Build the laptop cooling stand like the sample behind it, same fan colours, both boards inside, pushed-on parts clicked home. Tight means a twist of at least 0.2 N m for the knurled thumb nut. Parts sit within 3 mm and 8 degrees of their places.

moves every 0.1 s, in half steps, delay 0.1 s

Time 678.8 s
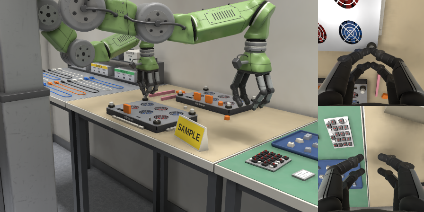C515 R567564495500600500433500575029t518477646i518523647m482523647r482477647e495508469 L488582603504600504433500574000t519504646i518493647m482494647r482505647e428536553

Li500527485r500474485
hold
L496520500
L496512500t499484492
L495504498
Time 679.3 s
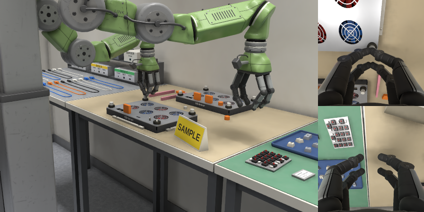C515 R567565495500600500433500575029t518477646i518523647m482523647r482477647e495508469 L489582603503600503433500574000t519503645i518493647m482494647r482504647e429536553

L495498498
hold
hold
L497480499m500525486r500475485
L506464498t500491495i500518490m500516491r500484491
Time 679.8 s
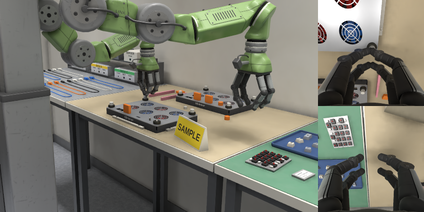C515 R568565495500600500433500575029t518477646i518523647m482523647r482477647e495508469 L488581603503600503433500574000t518503646i518493647m482494647r482504647e428536553

L539468494t500505499i500501497m500500497r500501497
L575484487t500515501i500489500m500488500r500513500
L599496483i500488500m500487500r500514500
L608502482t500510501i500489501
L609506479
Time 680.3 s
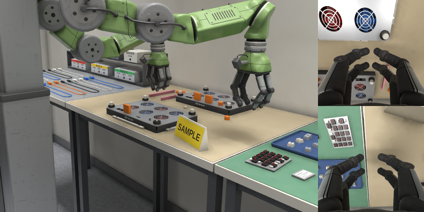C515 R567565495500600500433500575029t518477646i518523647m482523647r482477647e495508469 L502576601503600503433499574013t518515647i518486646m482486646r482513646e438532556

L605506481
L589506483
L571510487
L542520491
L518528497
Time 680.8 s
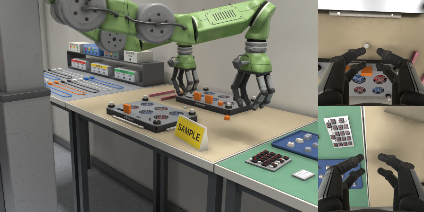C515 R568565495500600500433500575029t518477646i518523647m482523647r482477647e495508469 L527579596502600503433499574022t518519647i518481646m482481646r482519646e457523560

L504520498
hold
hold
L496500500
hold
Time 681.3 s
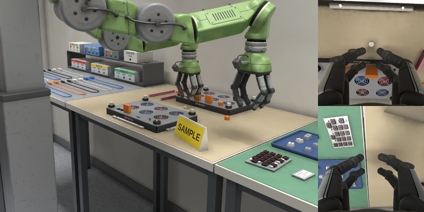C515 R568565495500600500433500575029t518477646i518523647m482523647r482477647e495508469 L530583596503600504433500574022t518519647i518481646m482481646r482519646e458522560

hold
L497514499
L496528500
L496536500
L496538500
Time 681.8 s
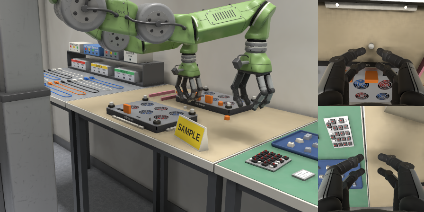C515 R568565495500600500433500575029t518477646i518523647m482523647r482477647e495508469 L530588596503600503433500574022t518519647i518481646m482481646r482519646e458523560

L496534500
L497526499
L498514501
hold
hold
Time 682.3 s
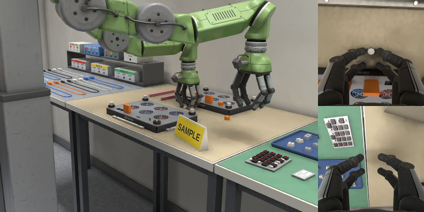C515 R567565495500600500433500575029t518477646i518523647m482523647r482477647e495508469 L530593596503600504433500574022t519519647i518481646m482481646r482519646e458523560

hold
Lt500497500i500502500m500502500r500498500
Lt500495500i500504500m500504500r500496500
hold
Lt500495500i500504501m500504501r500496501
L497504497t500495499i500504500m500504500r500496500
L497504497499500498500t500494500i500505500m500505500r500495500
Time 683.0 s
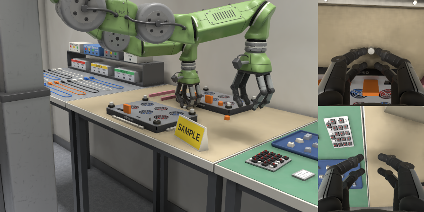C515 R567565495500600500433500575029t518477646i518523647m482523647r482477647e495508469 L530593596503600504433500574013t519515647i518485647m482485647r482515647e458523560

Lt500499500i500499500m500505500r500494500
Li500499500m500505500r500495500
Lt500500499m500505500r500495500
Lm500505500r500494500
Lt500496499i500505499m500504498r500496498
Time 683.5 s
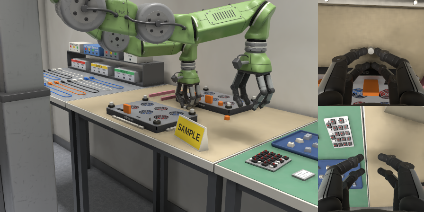C515 R568565495500600500433500575029t518477646i518523647m482523647r482477647e495508469 L530593596504600503433500574013t519514647i518485646m482492647r482508647e458523560

Lt500489496i500514495m500513493r500487493
Lt500482492i500523489m500521487r500479487
Lt500482491i500526487m500523486r500477486
L496498500t500483492
L495478498
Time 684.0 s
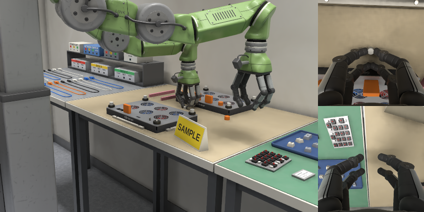C515 R568565495500600500433500575029t518477646i518523647m482523647r482477647e495508469 L530593596504600503433500574009t519511646i518487646m482495645r482505645e458524560

L495452493
L489428474
L478418449
L464436416
L455464391
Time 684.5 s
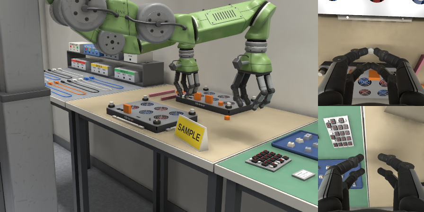C515 R568565495499600500433500575029t518477646i518523647m482523647r482477647e495508469 L527578589505600504433500574009t519512646i518487646m482495645r482505645e454526557

L450482380
L449486378
L449488378
L449490378
L449490378
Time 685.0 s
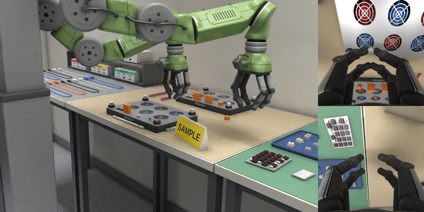C515 R568565495499600500433499575029t518477646i518523647m482523647r482477647e495508469 L515574557505600504433500574009t519512646i518487646m482495645r482505645e440534542

L449488378
L453488385
L458492398
Re500502500 L469506428e477496486
L483520460
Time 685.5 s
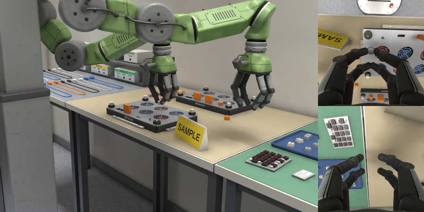C515 R567565495499600500433499575029t518477646i518523647m482523647r482477647e495508469 L503572527504600504433500574009t519512646i518487646m482495645r482505645e428536533

L491518484
hold
hold
hold
L497514499
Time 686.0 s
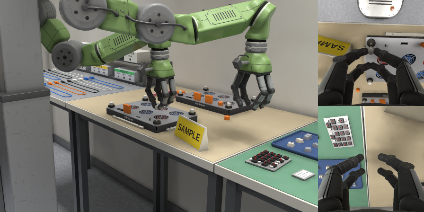C515 R568565495500600500433500575029t518477646i518523647m482523647r482477647e495508469 L502574525504600504433500574009t519512646i518487646m482495645r482505645e427536532

L498530501
L496534502
L496530502
L496518502
hold
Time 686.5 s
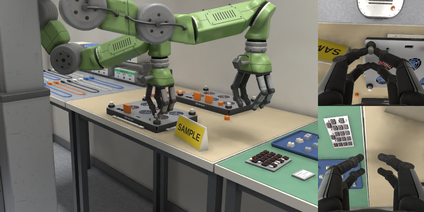C515 R568565495500600500433500575029t518477646i518523647m482523647r482477647e495508469 L502581525504600503433500574009t519512646i518487646m482495645r482505645e425539533

hold
hold
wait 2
L498502501
L498506501
L497508499
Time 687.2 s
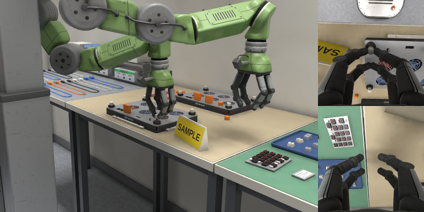C515 R568565495500600500433500575029t518477646i518523647m482523647r482477647e495508469 L502582526504600503433500574009t519512646i518487646m482495645r482505645e425539533

L497508499
L497506499
L496504502
hold
hold
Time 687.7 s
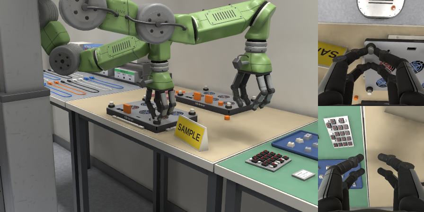C515 R568565495500600500433500575029t518477646i518523647m482523647r482477647e495508469 L502584526504600503433500574009t519512646i518487646m482495645r482505645e425539533

hold
Lt500491497i500513495m500512495r500488495
Lt500499500i500501500m500501500r500499500
Lt500501500i500499500m500499500r500501500
Lt500501499i500499499m500499499r500501499
Lt500502499i500499499m500498499r500502499
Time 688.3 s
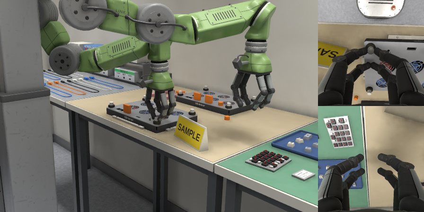C515 R568565495500600500433500575029t518477646i518523647m482523647r482477647e495508469 L502584526504600503433500574012t519513647i518485646m482493646r482507646e425539533

Lt500503500i500498500m500498500r500502500
Lt500506500i500494500m500491500r500510500
Lt500504501m500490501r500510501
Li500497500
Li500501501r500505501
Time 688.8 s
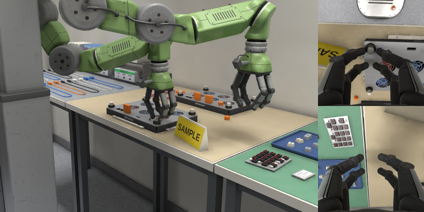C515 R568565495500600500433500575029t518477646i518523647m482523647r482477647e495508469 L502584526504600503433500574023t519519647i518479646m482484646r482516646e425539533

L497494499m500498501
L497486499
L499482498
L501482497
L499488498
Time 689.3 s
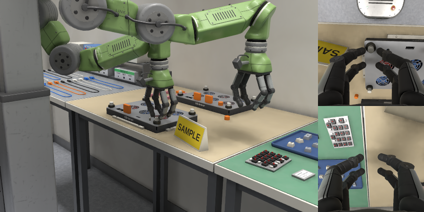C515 R568565495500600500433500575029t518477646i518523647m482523647r482477647e495508469 L502581525504600503433500574022t519519647i518481647m482481647r482519646e426539533

L497494499
L497498499
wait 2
Lt500494500i500506500m500505500r500495500
hold
Lt500494500i500506500m500505500r500495500
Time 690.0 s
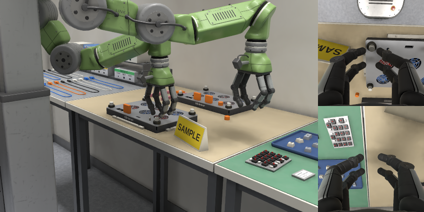C515 R568565495500600500433500575029t518477646i518523647m482523647r482477647e495508469 L502580525504600503433500574020t519518647i518482647m482482647r482518647e426538533

Lt500494500i500506500m500506500r500495500
Lt500494500i500506500m500505500r500495500
Lt500494500i500506500m500506500r500495500
Lt500495500i500506500m500506500r500495500
Lm500506500r500495500
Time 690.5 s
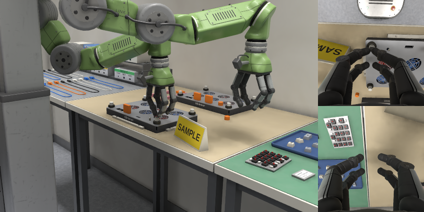C515 R568565495500600500433500575029t518477646i518523647m482523647r482477647e495508469 L502580525504600503433500574000t519507647i518492647m482491647r482510647e426538533

L497502499t500498499i500502499m500502499r500497500
L497508499t500494497i500508496m500506497r500494497
L498512501t500495498i500508497r500495498
L498514501t500495498i500508497r500495498
L496520502t499489496i500516493m500514494r500487494
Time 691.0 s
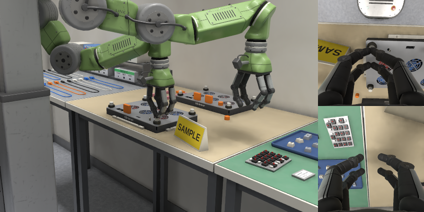C515 R567565495500600500433500575029t518477646i518523647m482523647r482477647e495508469 L502581525504600503433500574000t519505647i518493647m482494646r482507646e426539533

L496526502t499483492i500525486m500522488r500478488
L496528502t499482490i500528484m500524486r500476486
L496528502
L496522502i500527485r500477487
L494514502t500484492
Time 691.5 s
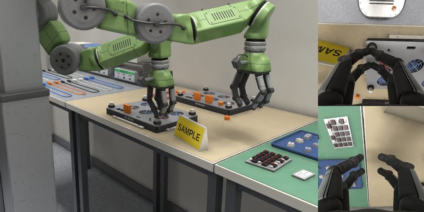C515 R567565495500600500433500575029t518477646i518523647m482523647r482477647e495508469 L502582525504600502433501574000t519503645i518493647m482496646r482506646e426539533

L494506502
L494498502
L494496502
hold
hold
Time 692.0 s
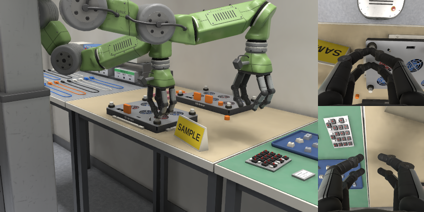C515 R568565495499600500433499575029t518477646i518523647m482523647r482477647e495508469 L502581525503600503433500574000t519503646i518493647m482496646r482506646e426539533

hold
hold
R498502520500506500500t500502500i500496499m500496499r500503499 L495478504500502500500t500487493i500524487m500520489r500480489
R498508545499514498500t500506498i500491497m500491497r500509497e511514515 L490460513t500500498i500509494m500505496r500494496e503496501
R497514573499522498500t500501500i500499500m500499500r500501500e517524525 L475458543t500515501i500491499m500488500r500511500
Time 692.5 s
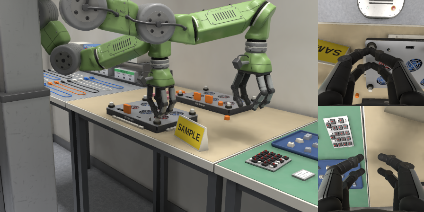C515 R568565498499600500436500577026t518479646i518521646m482521646r482479646e496509471 L502579525504600503433500574000t519503646i518493647m482495646r482506646e426538533

R497518593501528497500e521518534 L461470576t500519501i500484500m500482501r500517501e486496508
R497518608501532497500m500504501 L450478596499500503500i500484501
R497524615501536497500 L445484604m500490501
R499522618501536497500i500501500 L445484609
R496522617503536497500 L445486609501500502500
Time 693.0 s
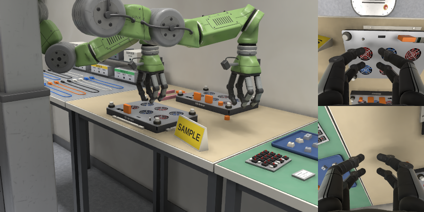C515 R568570521501600499456501590026t518479646i518521647m482521646r482479646e502510480 L492572544504600502433501575028t519523647i518479647m482479647r482522647e418538536

R498522616503536497500 L444486607
R498524612503536497500 L442486608501500502500
R498522601503532497500 L442484608500500504500
R498520586503528497500 L445484609
R498526555503520497500 L445484609
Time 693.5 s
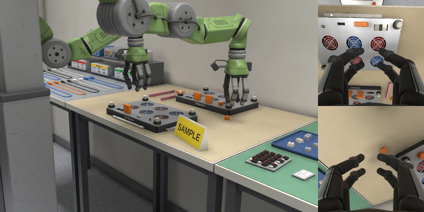C515 R567577553503600499489501599026t518479646i518521646m482521646r482479646e511505501 L476568575502600501433501575030t519523647i518477647m482477647r482523647e413533539

R498530525502510499500 L444484607
R500522504502504499500 L444484607501500502500
L444484607
R498500496 L444484607502500504500
L446484606
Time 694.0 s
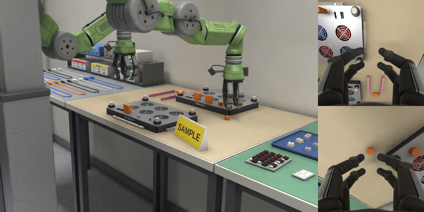C515 R567582558503600500497501600026t518479646i518521646m482521646r482479646e513506503 L464564601502600500433501575030t519523647i518477647m482477647r482523647e416529545

L449484598501500502500
L457488586
L471504558
L482518529
L491514510
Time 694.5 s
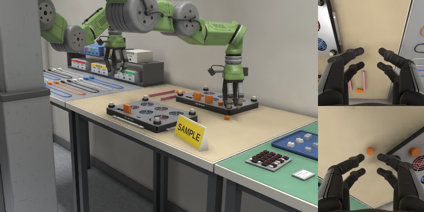C515 R567582559504600500496500600026t518479646i518521646m482521646r482479646e512506503 L452562624501600499433501575030t519523647i518477647m482477647r482523647e419524559

hold
hold
hold
hold
hold
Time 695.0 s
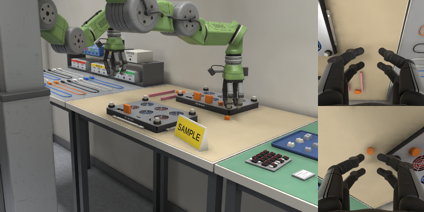C515 R567582558504600500496500600026t518479646i518521646m482521646r482479646e512506503 L451564626500600500433500575030t519523647i518477647m482477647r482523647e419526559

R499498498 L501500497
hold
R499498498
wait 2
R499512498e503510503
R501526497
R502536495
